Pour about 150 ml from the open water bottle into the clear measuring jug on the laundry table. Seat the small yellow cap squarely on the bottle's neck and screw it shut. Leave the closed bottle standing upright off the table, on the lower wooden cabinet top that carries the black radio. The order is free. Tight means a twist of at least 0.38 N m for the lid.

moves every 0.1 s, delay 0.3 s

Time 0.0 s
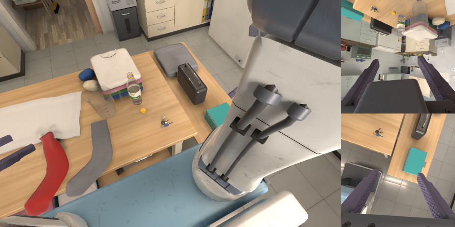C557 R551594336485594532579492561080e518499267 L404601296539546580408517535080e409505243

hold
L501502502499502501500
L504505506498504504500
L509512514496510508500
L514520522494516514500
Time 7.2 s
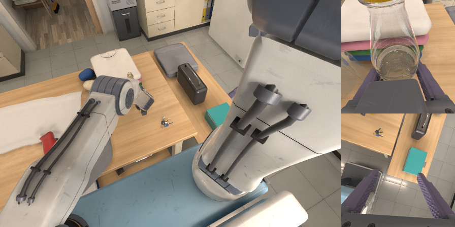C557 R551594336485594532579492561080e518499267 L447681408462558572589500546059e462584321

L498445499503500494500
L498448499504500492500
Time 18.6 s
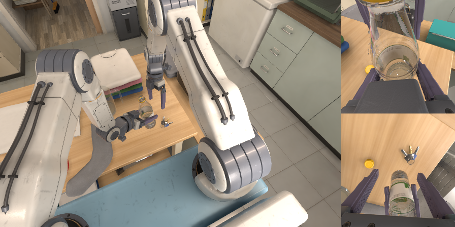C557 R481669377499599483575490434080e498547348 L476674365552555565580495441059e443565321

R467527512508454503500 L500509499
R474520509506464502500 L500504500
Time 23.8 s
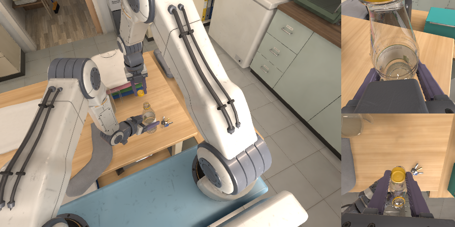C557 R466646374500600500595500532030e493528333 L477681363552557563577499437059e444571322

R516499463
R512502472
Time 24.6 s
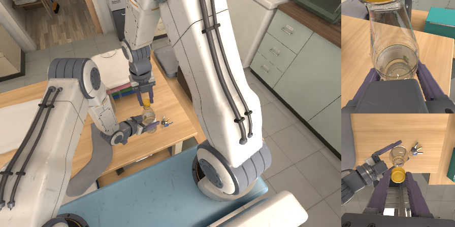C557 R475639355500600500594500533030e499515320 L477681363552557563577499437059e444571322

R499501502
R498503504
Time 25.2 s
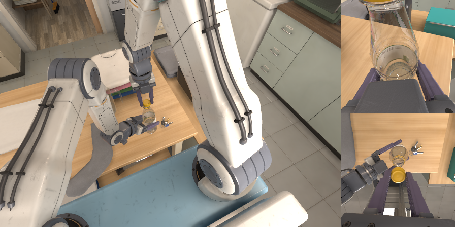C557 R475639355500600500594500533030e499515320 L477681363552557563577499437059e444571322

R497507506
R498505503
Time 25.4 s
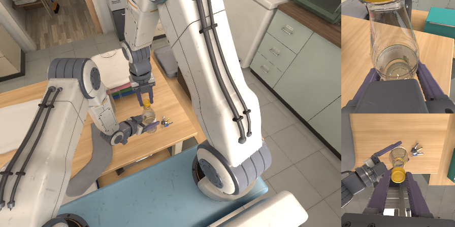C557 R474640356500600500594500533030e498516322 L477681363552557563577499437059e444571322

hold
hold
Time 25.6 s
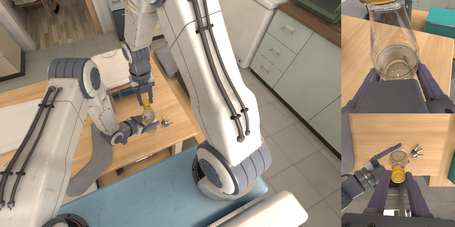C557 R474642358500600500594500533030e497518324 L477681363552558563577499437059e444571322

hold
hold
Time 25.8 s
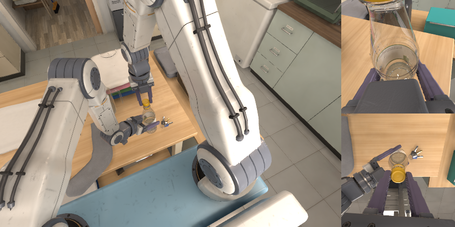C557 R473643358501600500595499533030e496519324 L477681363552557563577499437059e444571322

hold
R501501500
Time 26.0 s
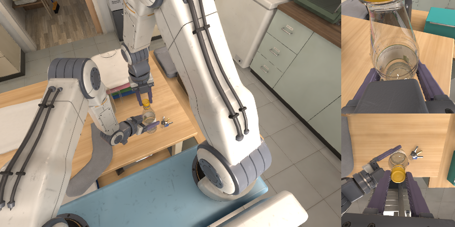C557 R473643359501600500594499533030e496519324 L477681363552557563577499437059e444571322

R501502500
R501504499
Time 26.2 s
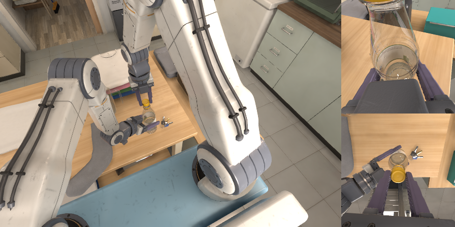C557 R473643359501600501594499533030e496519324 L477681363552557563577499437059e444571322

R500504499
R500505499
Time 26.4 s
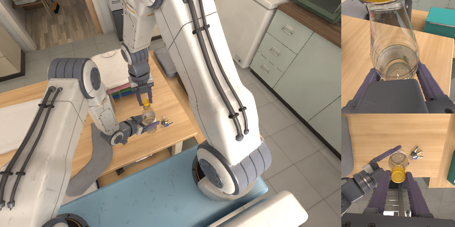C557 R473643359501600501594499533030e496519324 L477681363552557563577499437059e444571322

R500506500
R500506500
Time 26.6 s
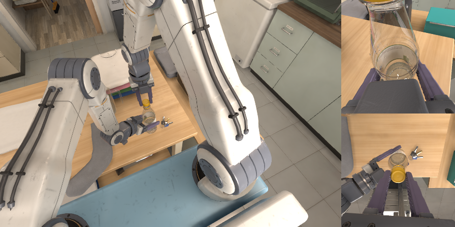C557 R473644359501600501594499533030e496519325 L477681363552557563577499437059e444571322

R500506500
R500506500
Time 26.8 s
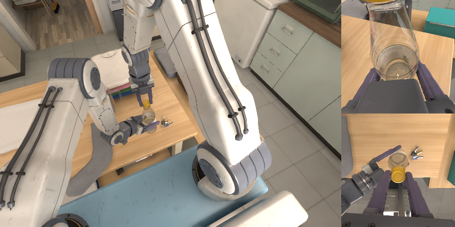C557 R473645358501600501594499533030e496519325 L477681363552557563577499437059e444571322

R500505500
R500500500
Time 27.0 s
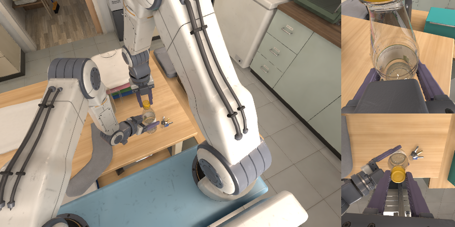C557 R473646358501600500594499533030e495520326 L477681363552557563577499437059e444571322

hold
hold
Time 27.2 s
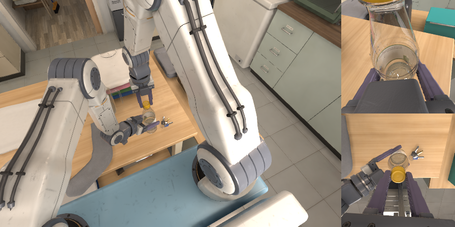C557 R473646358501600500594499533030e495520326 L477681363552557563577499437059e444571322

hold
hold
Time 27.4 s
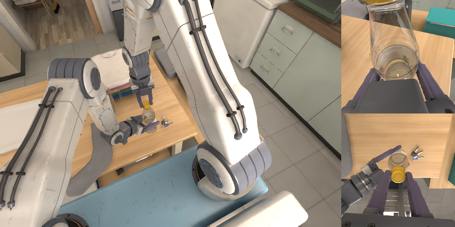C557 R473646358501600500594499533030e495521326 L477681363552557563577499437059e444571322

hold
R500500500500505500500
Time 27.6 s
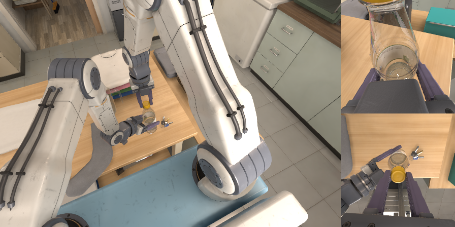C557 R473646358501600500594499533030e495520326 L477681363552557563577499437059e444571322

R500501500500523500500
R500502500500542500500
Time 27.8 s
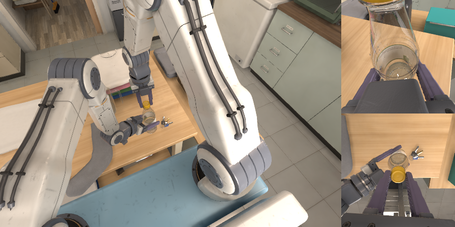C557 R473646358501600500594499533030e495520326 L477681363552557563577499437059e444571322

R500502500500556500500
R500502500500562500500
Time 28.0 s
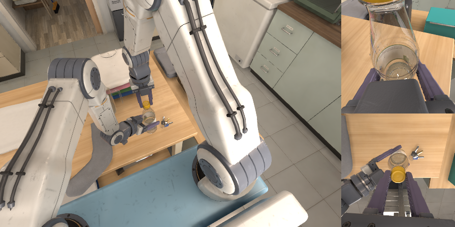C557 R473646358501600500595499532030e495520326 L477681363552557563577499437059e444571322

R501502500501564500500
R501503500501565500500
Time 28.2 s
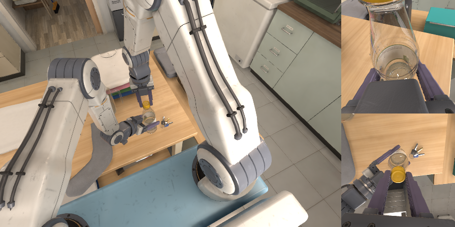C557 R473646358501600500599499514030e495520326 L477681363552557563577499437059e444571322

R500502500500565500500
R500502500500566500500
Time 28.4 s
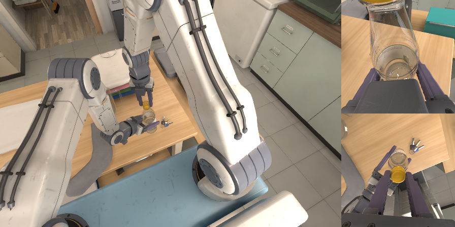C557 R473646358501600500598499481030e495521326 L477681363552558563577499437059e444571322

R500503500500566500500
R500503500501565500500
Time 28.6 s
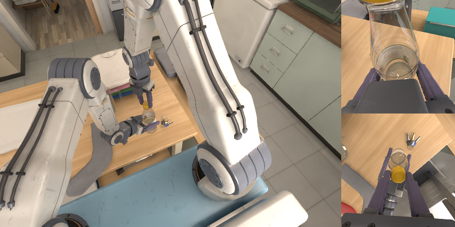C557 R473646358501600500586500449030e495521326 L477681363552558563577499437059e444571322

R500502500501565500500
R500502500500565500500
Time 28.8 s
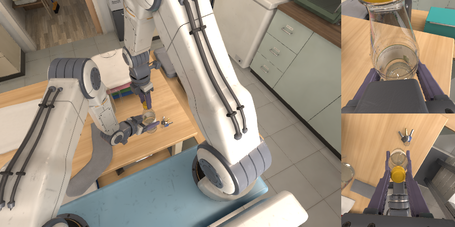C557 R473646359501600500562500422030e495521326 L477681363552558563577499437059e444571322

R500503500500565501500
R500503500500565501500
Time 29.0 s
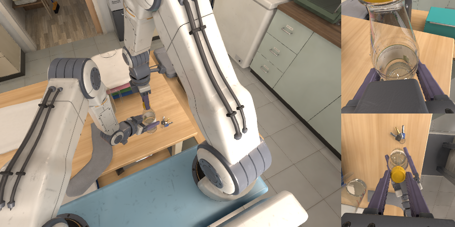C557 R473646359501600500531500405030e495521326 L477681363552558563577499437059e444571322

R500502500501565501500
R500502500501566500500
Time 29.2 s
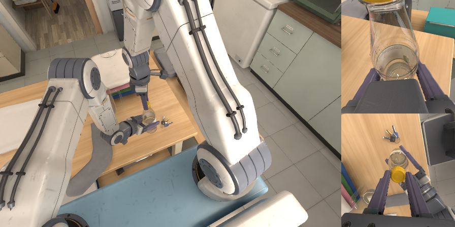C557 R473646359501600500496500400030e495521326 L477681363552558563577499437059e444571322

R500503500500566500500
R500503500500566501500
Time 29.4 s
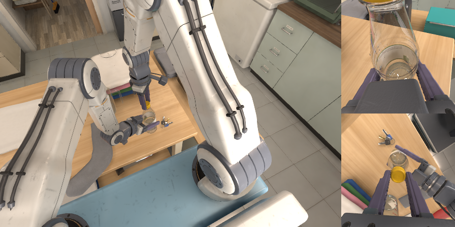C557 R473647359501600500462500408030e495521326 L477681363552558563577499437059e444571322

R500503500501565501500
R500502500501565501500
